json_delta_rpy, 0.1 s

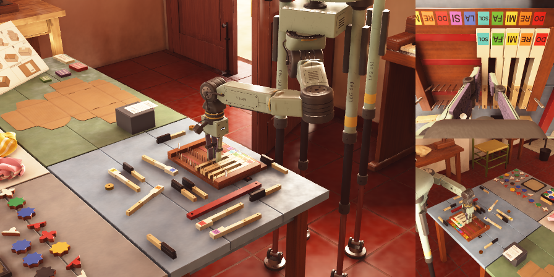R 525 -187 39, 0 0 -100, 35 94 0, 17. Base. Camera 2043 744 999, -76 -48 -45, -52 85 -3

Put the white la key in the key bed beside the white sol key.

{"arm": {"position": {"x": 0.0, "y": 0.0, "z": 2.5}, "grip": 0.22}}
